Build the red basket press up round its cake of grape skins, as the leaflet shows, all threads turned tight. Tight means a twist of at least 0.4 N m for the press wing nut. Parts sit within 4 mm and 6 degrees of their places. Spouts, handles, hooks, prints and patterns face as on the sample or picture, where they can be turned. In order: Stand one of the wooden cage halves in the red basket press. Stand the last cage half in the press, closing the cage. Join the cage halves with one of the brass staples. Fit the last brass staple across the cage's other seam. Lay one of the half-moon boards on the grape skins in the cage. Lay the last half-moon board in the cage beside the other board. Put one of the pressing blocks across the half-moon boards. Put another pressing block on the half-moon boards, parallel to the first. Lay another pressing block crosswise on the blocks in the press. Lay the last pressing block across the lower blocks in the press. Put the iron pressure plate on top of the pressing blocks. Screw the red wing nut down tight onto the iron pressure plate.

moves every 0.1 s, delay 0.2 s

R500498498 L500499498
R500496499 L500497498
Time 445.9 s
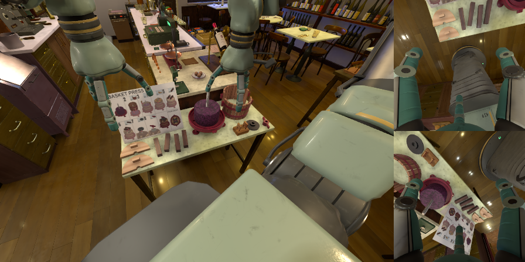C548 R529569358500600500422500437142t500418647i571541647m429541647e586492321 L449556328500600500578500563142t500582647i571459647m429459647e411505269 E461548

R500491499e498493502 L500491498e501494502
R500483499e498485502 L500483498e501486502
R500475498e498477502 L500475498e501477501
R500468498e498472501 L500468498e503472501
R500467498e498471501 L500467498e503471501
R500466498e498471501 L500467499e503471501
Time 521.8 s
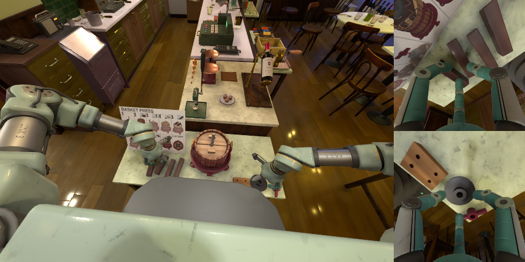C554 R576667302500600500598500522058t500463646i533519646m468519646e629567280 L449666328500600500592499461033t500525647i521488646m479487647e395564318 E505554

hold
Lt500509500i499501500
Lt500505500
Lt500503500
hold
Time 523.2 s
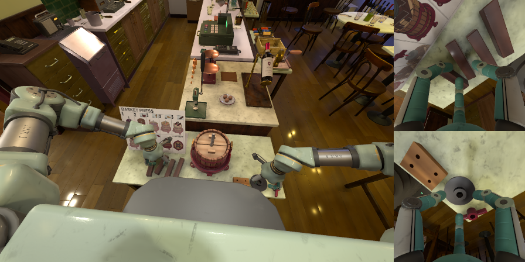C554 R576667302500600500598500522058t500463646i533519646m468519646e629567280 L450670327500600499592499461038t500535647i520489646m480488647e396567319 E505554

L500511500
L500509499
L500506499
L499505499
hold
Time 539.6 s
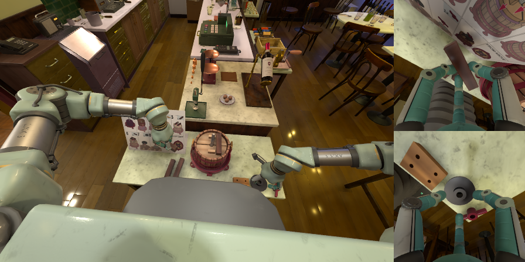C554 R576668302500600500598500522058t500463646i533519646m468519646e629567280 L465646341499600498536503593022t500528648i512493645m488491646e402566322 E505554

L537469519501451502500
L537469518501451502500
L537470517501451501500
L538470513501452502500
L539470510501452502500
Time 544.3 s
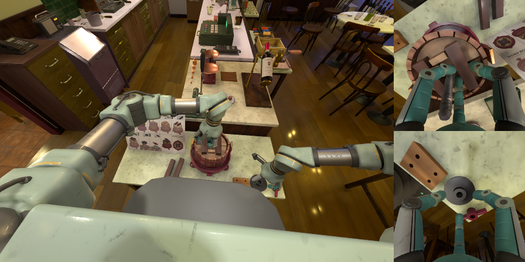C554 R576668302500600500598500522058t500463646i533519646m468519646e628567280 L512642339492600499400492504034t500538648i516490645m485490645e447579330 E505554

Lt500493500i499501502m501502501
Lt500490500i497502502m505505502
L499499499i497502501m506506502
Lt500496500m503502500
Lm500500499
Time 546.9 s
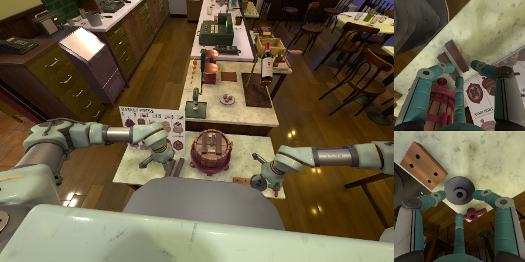C554 R576668302500600500598500522058t500463646i533519646m468519646e629567280 L463661321500600500403500525032t500534647i517490646m483491647e395589308 E505554

L500508499
hold
hold
hold
hold
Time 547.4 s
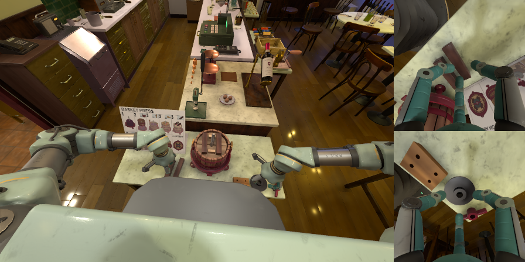C554 R576668302500600500598500522058t500463646i533519646m468519646e629567281 L463666320500600500403500525032t500534647i517490646m483491647e396592307 E505554

hold
hold
L500499499
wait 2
L500491499t500501500i513492501m487492500
L500481499t500510500i521488501m480488500
L500464500t500518500i526485500m474485499
L501452500t500524500i526485499m474485499
L505441501t500526500i525486499m474485499
L511438502500499499500t500525500i523487500m476486500
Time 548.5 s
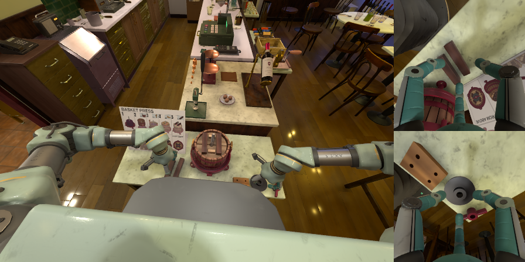C554 R576668302500600500598500522058t500463646i533519646m468519646e629567280 L463655321500600500403500525090t500554647i545474647m455474647e395588309 E505554

L523441506500498499500
L535448510500497498500t500509499e530476530
L548460514500496497500
L556471517501495497500
L561480518501494496500t500499500
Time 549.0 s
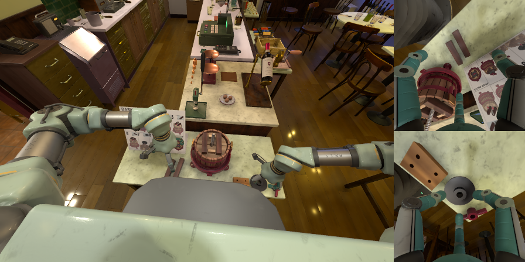C553 R576668302500600500598500522058t500463646i533519646m468519646e629567281 L473636324502600501403502522134t500575647i564463647m435463647e402578319 E505554

L562483518501494496500t500499500
L563485518501494496500
L563485518501494496500
L563487519500494496500
L562491518500494496500
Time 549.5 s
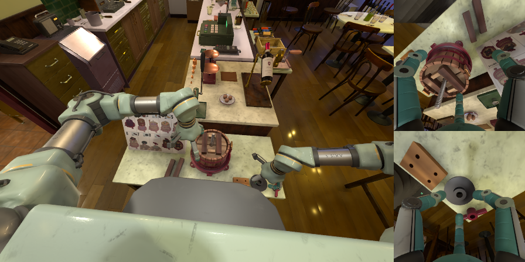C554 R576667302500600500598500522058t500463646i533519646m468519646e629567280 L498629331506600502401506514133t500575646i564463647m435462647e424577328 E505554

L554502516500495496500
L543513513501496496500
L526519508
L513519504
L504513501
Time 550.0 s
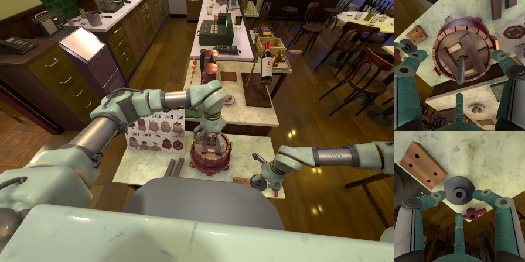C554 R576668302500600500598500522058t500463646i533519646m468519646e628567280 L519630338511599502401511508133t500575646i564463647m435462647e443579330 E505554

hold
L499502499
hold
hold
hold
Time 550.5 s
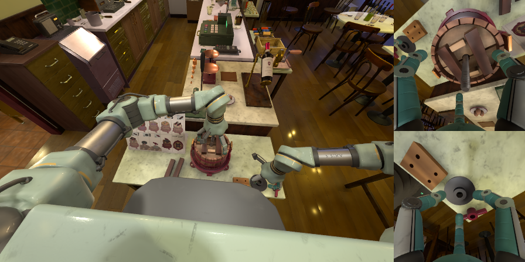C554 R576667302500600500598500522058t500463646i533519646m468519646e629567280 L520634338512599503401511508133t500575646i564463647m435462647e444581329 E505554

hold
hold
hold
L498498499
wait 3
L500506499
L500512499
L501514499
L502511499
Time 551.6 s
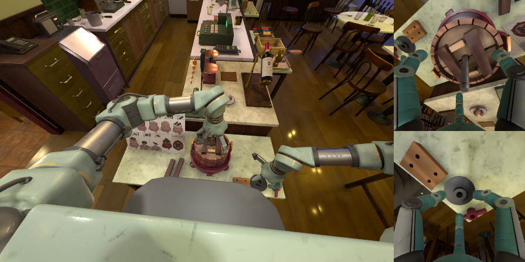C554 R576667302500600500598500522058t500463646i533519646m468519646e629567280 L520635338512599503401511507133t500575646i564463647m435462647e443582329 E505554

L504507499
L506503498
L505500499
L504499499
hold
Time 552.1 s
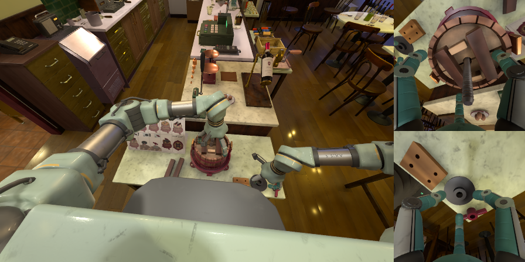C554 R576667302500600500598500522058t500463646i533519646m468519646e629567280 L522639338512599503401511508134t500575646i564463647m435462647e445584328 E505554

hold
L498498499
L496497499
L495493499
L495488499
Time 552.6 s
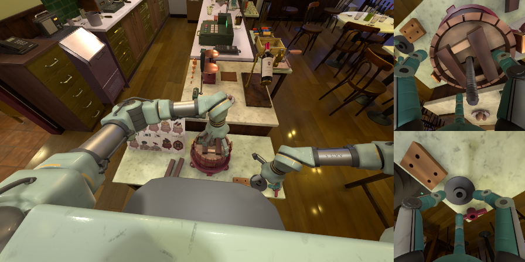C554 R576667302500600500598500522058t500463646i533519646m468519646e629567280 L522639338512599503401511508134t500575646i564463647m435462647e446584328 E505554

L496481499
L497476499
L498480499
hold
hold
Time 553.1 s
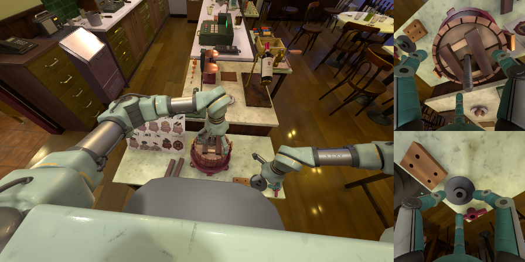C554 R576667302500600500598500522058t500463646i533519646m468519646e629567280 L521632338512599503401512508134t500575646i564463647m435462647e445580329 E505554

hold
hold
L490498499500501501500t500496500i498501499m503501499
L479498500500502501500t500488500i491505499m509505499
L461499500500503502500i491505499m509505499
L447501500500504503500t500491500i490506500m510506500
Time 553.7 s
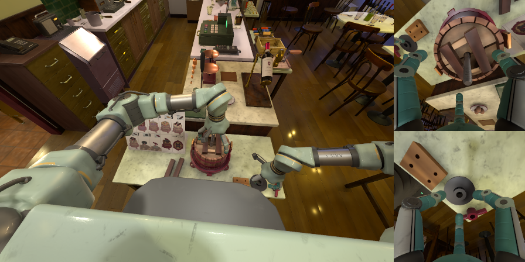C554 R576667302500600500598500522058t500463646i533519646m468519646e628567280 L520631338511599503401511508130t500572647i563464647m437463647e443579330 E505554

L436503498500505503500t500495500i489506500m511506500
L430504495500506504500t500496500i489507500m511507500
L429505488499506504500t500495500i491506500m510506500
L430506481499506504500t500493500i495503500m505503500
L433506472499506504500t500492500m503502500
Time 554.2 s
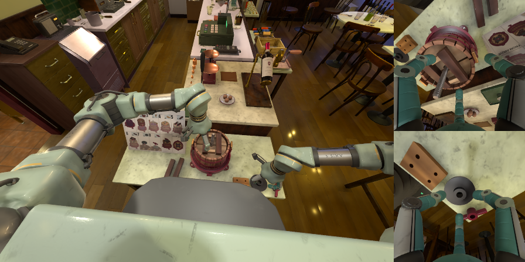C554 R576667302500600500598500522058t500463646i533519646m468519646e629567280 L498632338508600502401507514096t500560646i547473646m453473646e421578327 E505554

L436508466499506504500t500496500m501500500
L441517463499506504500t500495500i487507499m513507499
L447528465499505504500t500499500i499500500m501501500
L460544472499504503500t500494500i494503500m506504500
L473556480t500498500i505497500m495497500
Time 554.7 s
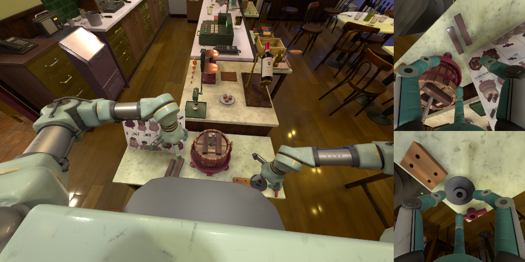C554 R576667302500600500598500522058t500463646i533519646m468519646e629567280 L472637327502600501403502522077t500551647i538478646m462478646e399578317 E505554

L485561488i504498500
L493559494500501501500m496497500
L497547498
L499534499
L500519499
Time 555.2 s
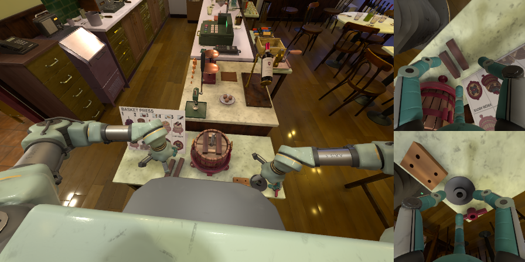C554 R576667302500600500598500522058t500463646i533519646m468519646e629567280 L463659320500600500403500525081t500549647i542476646m458476646e395590308 E505554

hold
hold
hold
hold
hold
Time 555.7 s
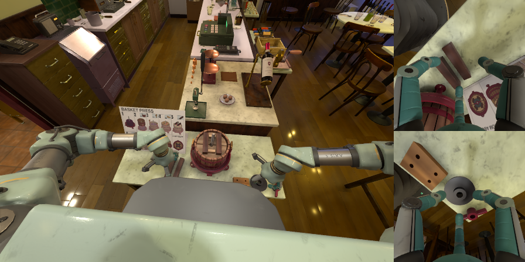C553 R576667302500600500598500522058t500463646i533519646m468519646e629567281 L463666320500600500403500526081t500549647i542476646m458475646e395593307 E505554

hold
hold
L500499500
hold
hold
L500499499
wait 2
Lt500479500
Lt500480501
Lt500480500
Lt500489499
hold
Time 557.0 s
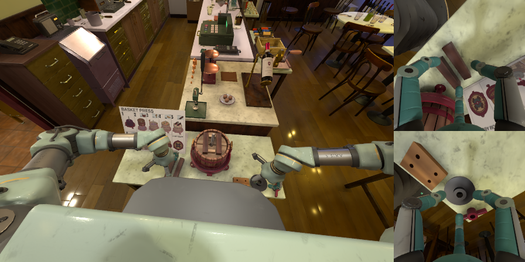C554 R576667302500600500598500522058t500463646i533519646m468519646e629567280 L463666320500600500403500526068t500529647i542476646m458475646e396593307 E505554

hold
Lt500499500
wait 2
L500504500
L501509500
L501514499
L501516499e505507499
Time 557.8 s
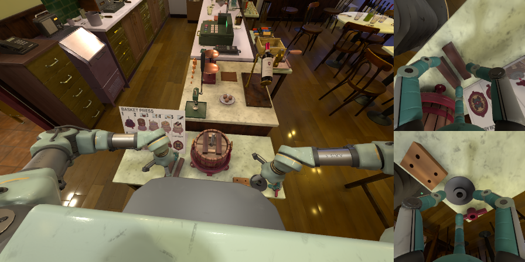C553 R576667302500600500598500522058t500463646i533519646m468519646e629567280 L463667321500600500403500525064t500523646i542476646m458475646e396593307 E505554

L500516499
L500515500
L500512499
L500509499
L500506499
